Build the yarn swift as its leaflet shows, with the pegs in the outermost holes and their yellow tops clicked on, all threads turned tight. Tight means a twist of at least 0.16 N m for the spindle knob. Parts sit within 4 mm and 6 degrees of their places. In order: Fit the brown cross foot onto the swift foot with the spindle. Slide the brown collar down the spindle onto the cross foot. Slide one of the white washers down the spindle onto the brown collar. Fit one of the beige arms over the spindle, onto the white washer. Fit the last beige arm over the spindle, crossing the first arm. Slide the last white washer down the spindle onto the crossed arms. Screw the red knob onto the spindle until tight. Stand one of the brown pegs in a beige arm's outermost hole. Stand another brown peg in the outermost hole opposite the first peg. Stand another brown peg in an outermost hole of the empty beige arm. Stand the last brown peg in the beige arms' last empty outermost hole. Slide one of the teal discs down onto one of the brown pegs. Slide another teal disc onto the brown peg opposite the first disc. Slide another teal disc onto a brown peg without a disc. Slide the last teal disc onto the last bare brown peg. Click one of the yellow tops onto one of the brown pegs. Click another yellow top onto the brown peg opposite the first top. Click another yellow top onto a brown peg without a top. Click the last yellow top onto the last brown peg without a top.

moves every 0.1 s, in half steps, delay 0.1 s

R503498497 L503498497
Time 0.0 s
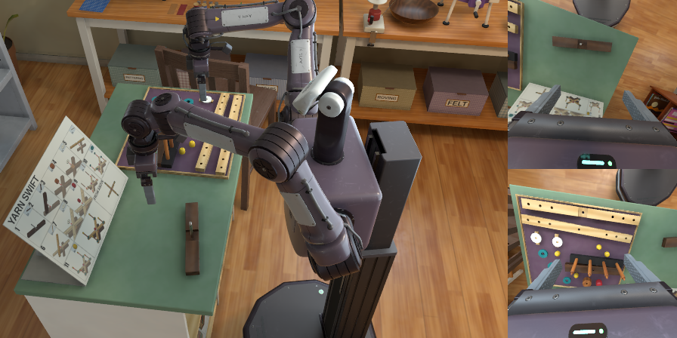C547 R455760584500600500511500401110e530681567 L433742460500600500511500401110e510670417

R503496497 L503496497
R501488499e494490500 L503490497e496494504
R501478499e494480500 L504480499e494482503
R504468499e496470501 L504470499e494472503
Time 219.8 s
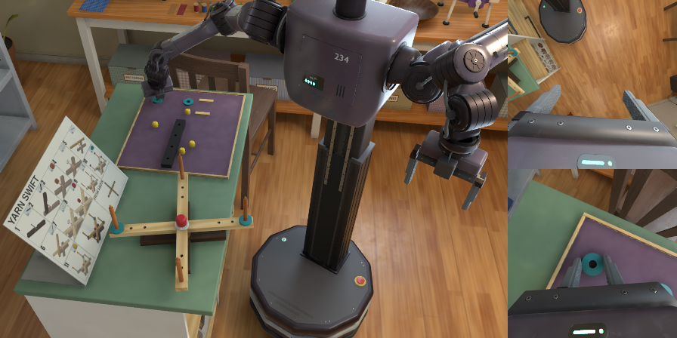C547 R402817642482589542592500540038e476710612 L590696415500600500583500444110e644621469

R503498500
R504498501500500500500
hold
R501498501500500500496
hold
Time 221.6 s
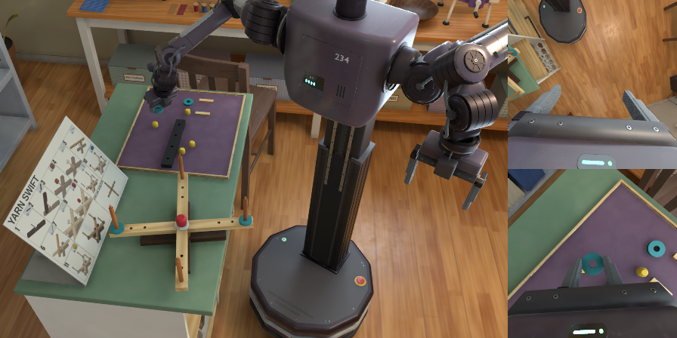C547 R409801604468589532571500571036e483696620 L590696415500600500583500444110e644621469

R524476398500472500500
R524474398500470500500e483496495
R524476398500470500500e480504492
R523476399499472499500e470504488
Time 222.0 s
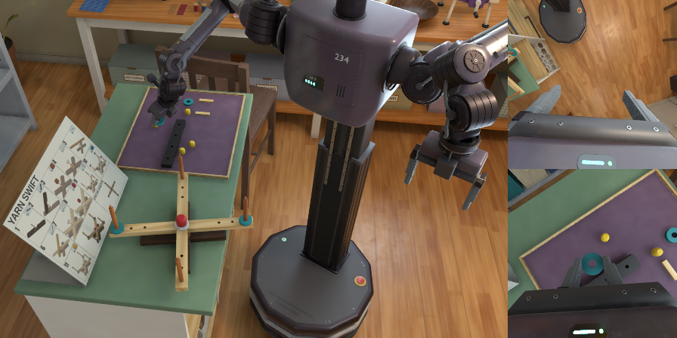C547 R413796584462589526556500583036e480694619 L590696415500600500583500444110e644621469

R524476401499472499500e463504483
R523476399500472500500e456508479
R524476398500472500500e436496468
R524474398500472500500e405468449
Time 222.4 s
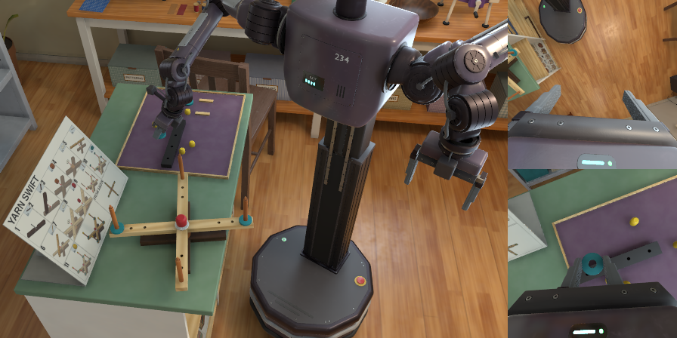C547 R418790558457589516533500594036e468695613 L590696415500600500583500444110e644621469

R526476399500470500500e386444425
R524478401500470500500e387436407
R526478399499472499500e401444392
R527478398499472499500e419458388
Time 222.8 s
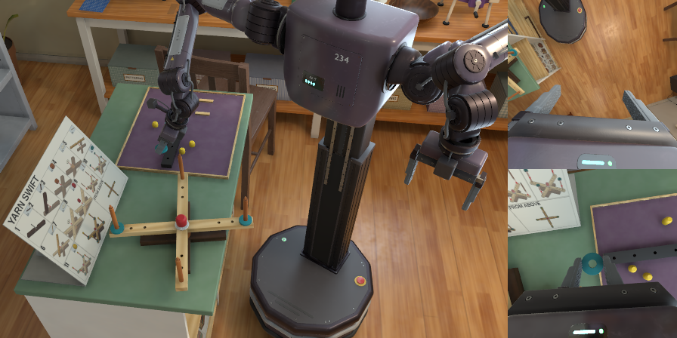C547 R423785535454589505511500599036e444682594 L590696415500600500583500444110e644621469

R529480396500470500500e442478393
R526478396500470500500e458496406
R531486399500472497500e469504408
R526482396500472500500
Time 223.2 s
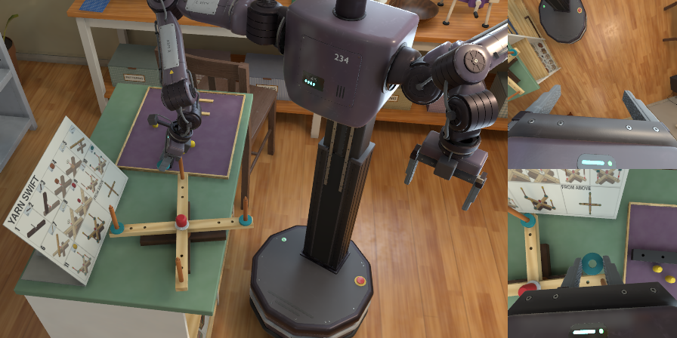C547 R429781511455589495489500599036e433680572 L590696415500600500583500444110e644621470

R526482396500470500500
R526482396499470501500
R527482398499470501500
R529482399499470499500
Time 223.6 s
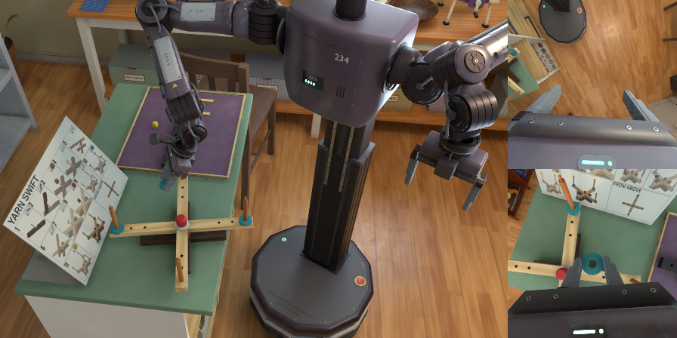C547 R434778488457589485466500594036e430679553 L590696415500600500583500444110e644621470

R527482398499470499500
R527480398499472501500e508490421
R527482398499472501500e510488421
R527482398500470500500
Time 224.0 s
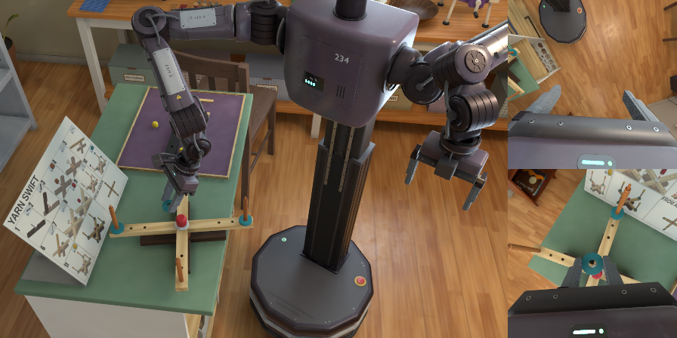C547 R439774465461589476446500584036e431677536 L590696415500600500583500444110e644621470

R527482398499470499500
R526482402499472499500
R524486409500474500500
R522490423499476501500
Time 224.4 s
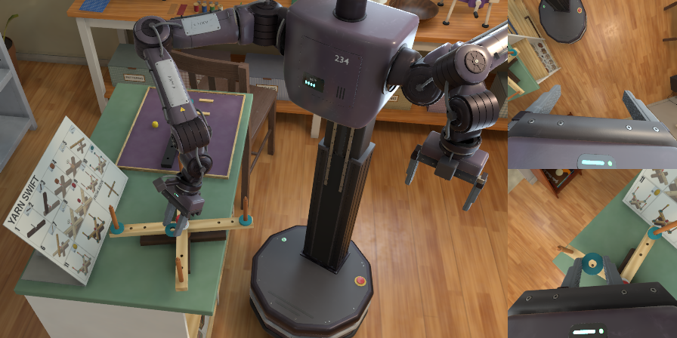C547 R445771442468589468429500570036e435677522 L590696415500600500583500444110e644621470

R519496438497480500500
R512504456499486499500
R507512473500492500500
R503510489
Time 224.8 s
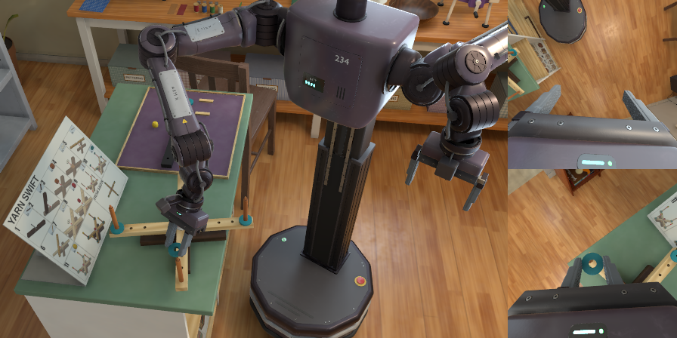C547 R448771429473589464420500560036e439678515 L590696415500600500583500444110e644621470

hold
R501498504
hold
hold
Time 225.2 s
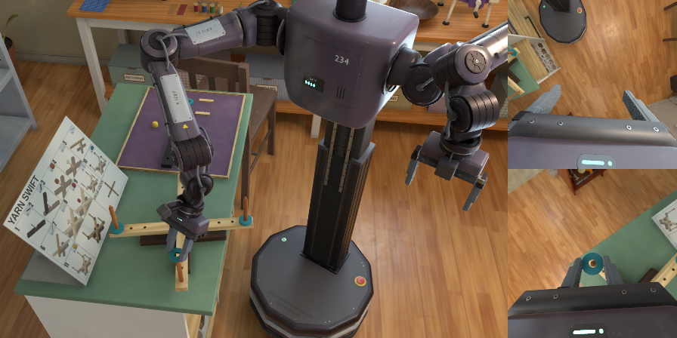C547 R449772427473589464420500560036e439678514 L590696415500600500583500444110e644621470

hold
R497498503
R496498504
hold
hold
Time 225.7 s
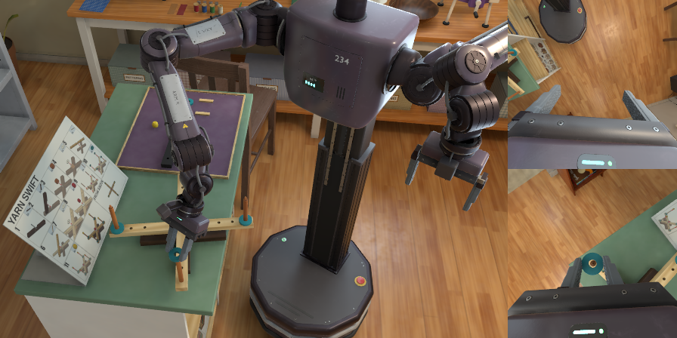C547 R448772428473589464420500560036e439678515 L590696415500600500583500444110e644621470

hold
R501504504
R501512504
R501526504e504508490
R501538501
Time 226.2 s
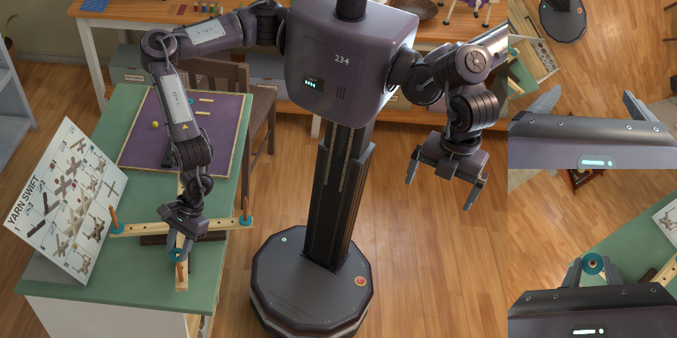C547 R448774428473589464420500560036e439679514 L590696415500600500583500444110e644621470

R501550501
R500560503
R500562503
R500562503
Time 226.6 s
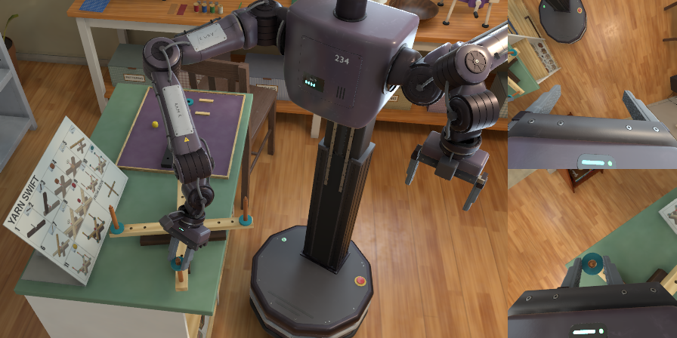C547 R448787428473589464420500560036e441686512 L590696415500600500583500444110e644621470

R500562503
R500558503
R501542504
R501522504499500499516
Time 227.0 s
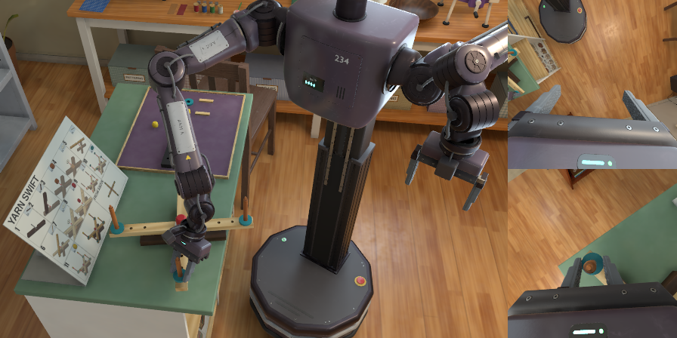C547 R448800428473589464420500560036e444693509 L590696415500600500583500444110e644621470

R500508503
hold
hold
hold
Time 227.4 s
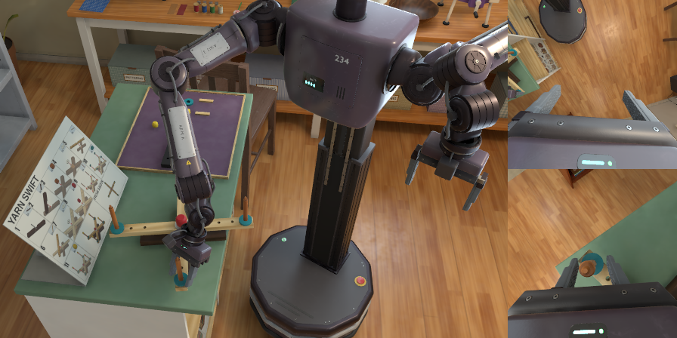C547 R448802428473589464420500560052e444694510 L590696415500600500583500444110e644621470

hold
R500480503
R500456503
R500426503e487458507
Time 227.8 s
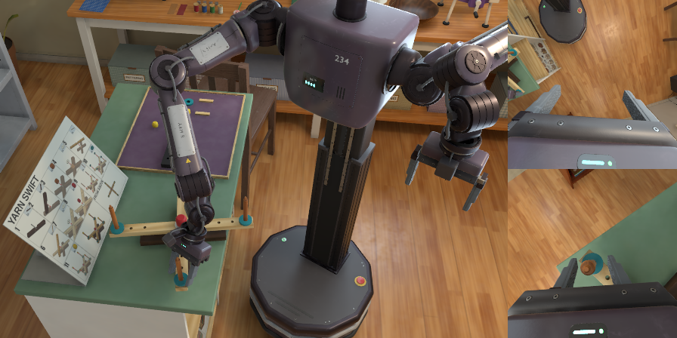C547 R448798428473589464420500560052e443691511 L590696415500600500583500444110e644621470

R499404504e482442513
R497394511
R492402526
R482428555
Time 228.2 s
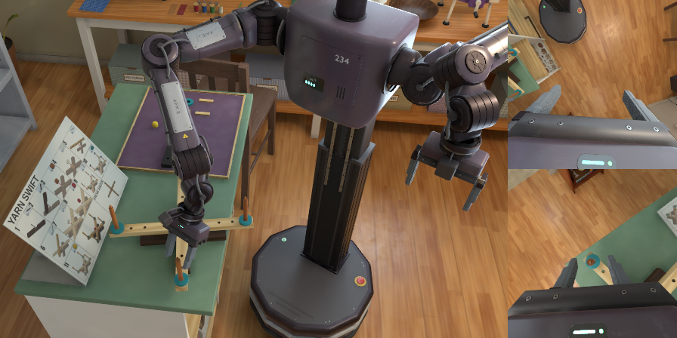C547 R448776430473589463420500560052e438679517 L590696415500600500583501444110e644621470

R474460587501502501500
R469482604
R469494606500502500500
R472500606500504500500
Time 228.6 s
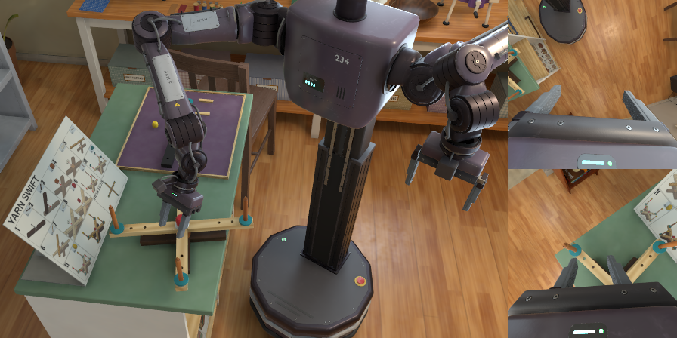C547 R443770448472589464420500561052e432676531 L590696415500600500583501444110e644621470

R474500606
R476500605500502500500e497500612
R479500605e508502617
R480500606501504499500
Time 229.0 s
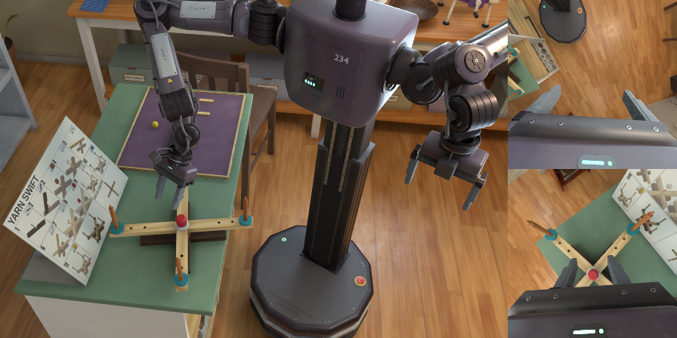C547 R437770474471589464422500562052e431676563 L590696415500600500583500444110e644621470

R479502608
R480500606500502500500
R481500608500502500500
R484498608500504500500
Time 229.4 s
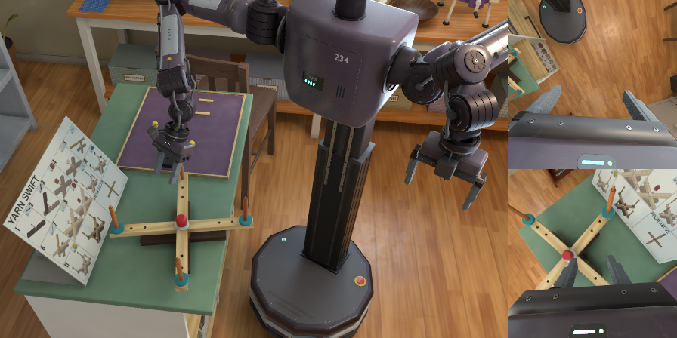C547 R432771498471589465423500564052e443681593 L590696415500600500583500444110e644621470

R484498608
R487500608500502500500
R489502606
R489504606500504500500
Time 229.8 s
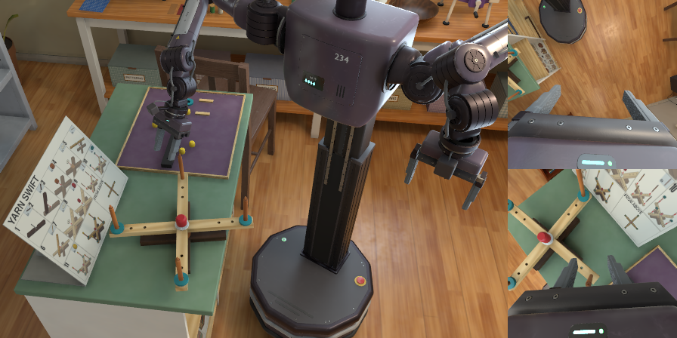C547 R429771522471589465424500565052e467681615 L590696415500600500583500444110e644621469

R491510606
R493518605501502501500
R494526603501502501500e565456522
R496530605500504500500e535438507
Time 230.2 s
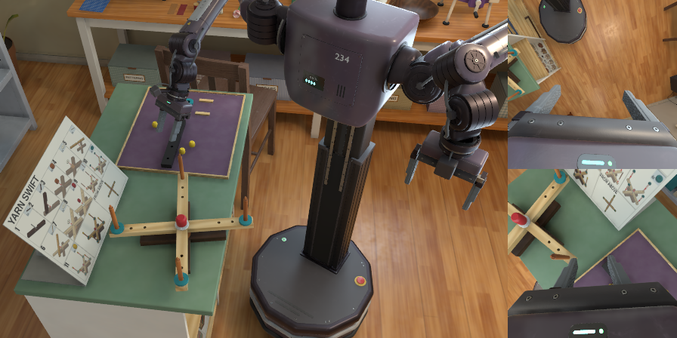C547 R428775545470589466426500567052e485674623 L590696415500600500583500444110e644621469

R496532605e508428494
R497532603500502500500e491432486
R498534602499504501500e479442482
R501534602e471458481
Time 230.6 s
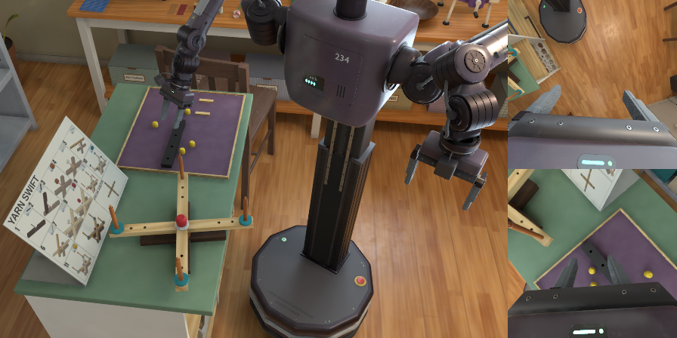C547 R427782569469589467427500569052e484660620 L590696415500600500583500444110e644621469

R503532603500502500500e483482489
R504532605e501502501
R505532603500502500500
R505532603500504500500
